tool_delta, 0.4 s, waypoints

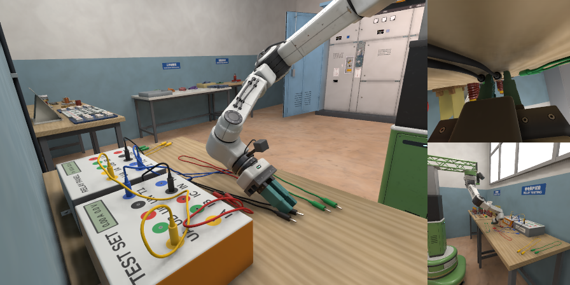R 155 317 466, 65 56 -52, 62 0 78, 18. Base. Camera 335, -2 31 95, 100 6 0

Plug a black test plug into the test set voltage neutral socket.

R500500500500501500482
